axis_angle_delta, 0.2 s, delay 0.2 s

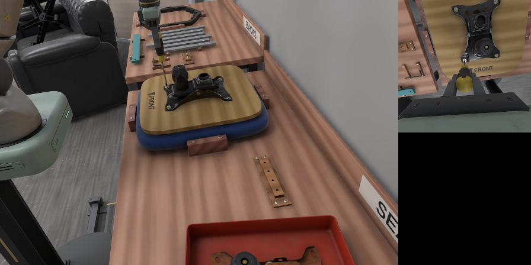R 449 309 257, 0 0 -100, -7 -100 0, 31. Base. Camera 492 -770 624, 4 81 -58, 99 -13 -11

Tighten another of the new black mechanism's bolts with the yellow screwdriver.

position: 0.2 0.1 -0.2; rotation: 0.00 0.00 -1.00 56.1; gripper: 2.1
base: 0.0 0.0 0.0
